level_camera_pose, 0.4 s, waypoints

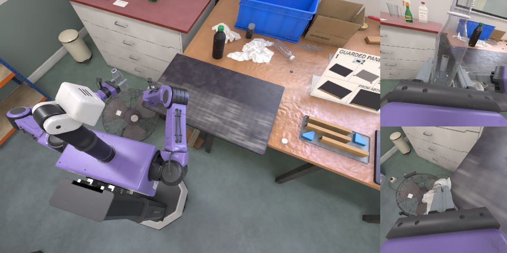R -299 953 755, -22 61 76, 96 0 28, 3. L -468 861 770, 55 14 83, 83 0 -55, 50. Base. Camera 1823, -3 90 44, 100 4 0
R425738439478561576596500528003 L383715443555514583583500445050 B500500500

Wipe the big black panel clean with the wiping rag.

R432743454481558579597500524000 L383715442555514582583501444044
